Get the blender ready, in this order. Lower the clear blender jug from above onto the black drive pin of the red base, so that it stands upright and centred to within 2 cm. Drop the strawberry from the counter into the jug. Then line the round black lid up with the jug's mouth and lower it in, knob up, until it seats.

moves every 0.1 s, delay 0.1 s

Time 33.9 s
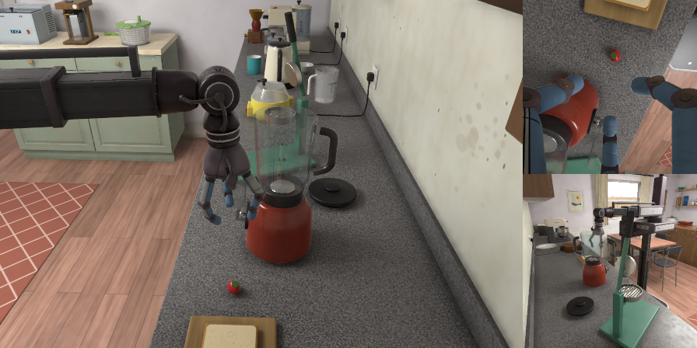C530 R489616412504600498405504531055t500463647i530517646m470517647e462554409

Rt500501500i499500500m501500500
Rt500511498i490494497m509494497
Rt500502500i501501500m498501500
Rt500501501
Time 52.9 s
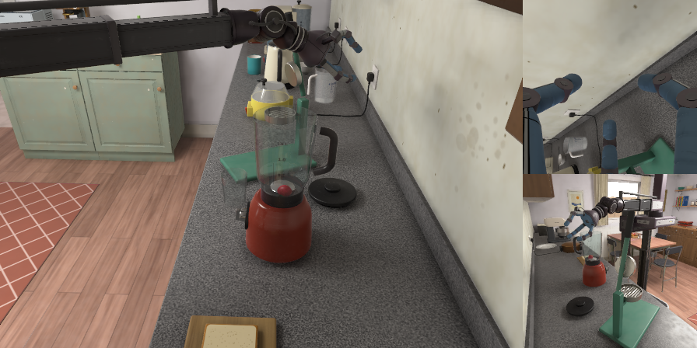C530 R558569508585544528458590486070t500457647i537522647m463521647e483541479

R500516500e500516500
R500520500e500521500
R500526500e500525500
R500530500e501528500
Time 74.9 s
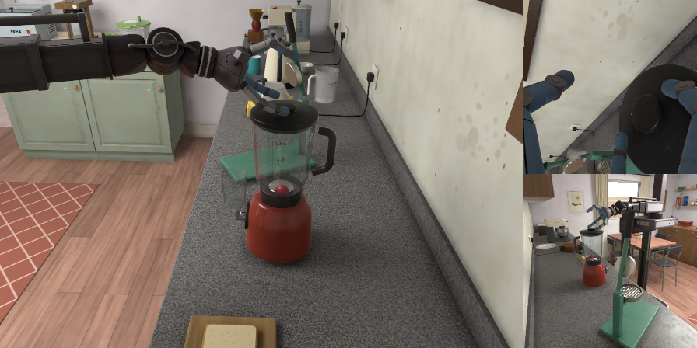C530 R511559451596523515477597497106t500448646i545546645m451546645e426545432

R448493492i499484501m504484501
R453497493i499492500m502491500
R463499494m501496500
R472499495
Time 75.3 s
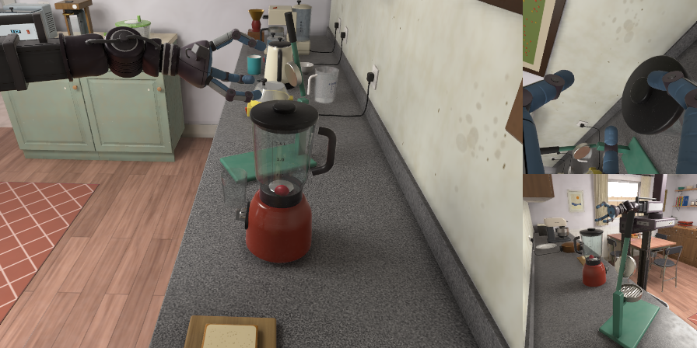C530 R497557449597519516481598497089t500448646i545527646m455528646e414545430

R483500497
hold
hold
hold
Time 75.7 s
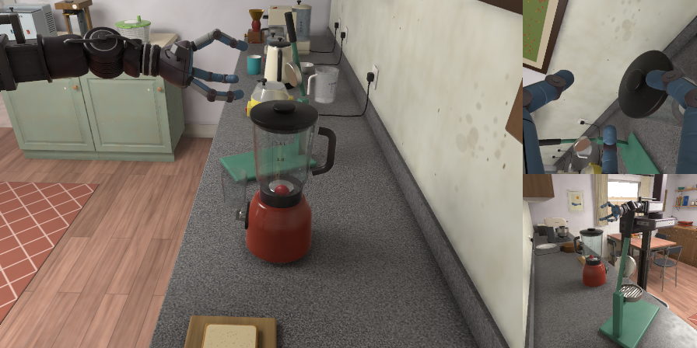C530 R490556448597519515482598497088t500448646i545527646m455526646e407545428

hold
hold
hold
hold
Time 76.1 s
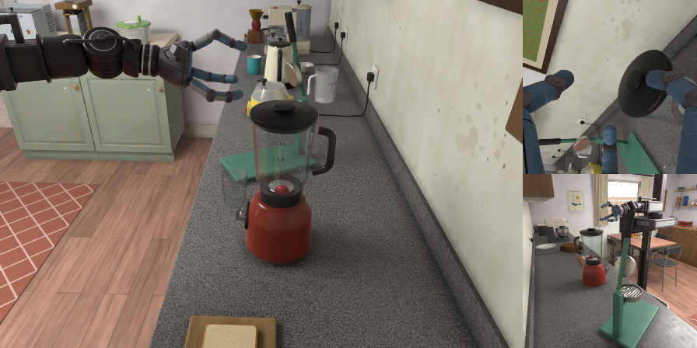C530 R490556448597519516481598497088t500448646i545527646m455526646e407545428

hold
hold
hold
hold
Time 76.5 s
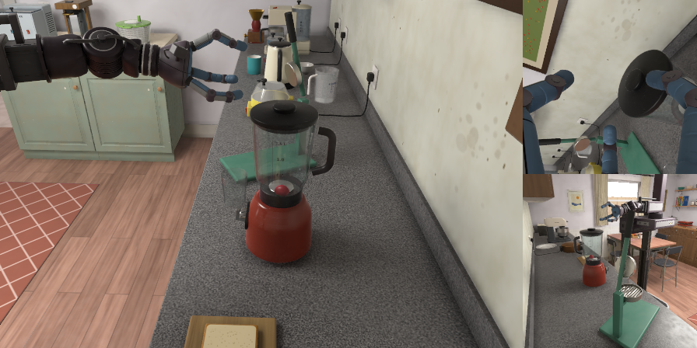C530 R490556448597519516481598497088t500448646i545527646m455526646e407545428

done
